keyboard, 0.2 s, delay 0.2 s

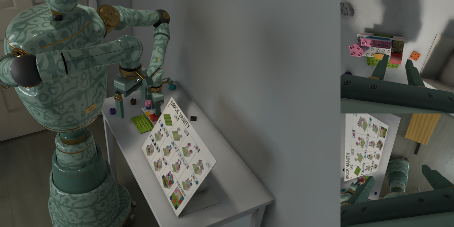R -111 790 1004, 0 100 0, -56 0 -83, 110. L -53 1186 1473, 0 100 1, 37 1 -93, 41. Base. Camera 1302, 1 63 77, 100 -2 0

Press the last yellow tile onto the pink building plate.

L> d18 r2 w2 e21 x7
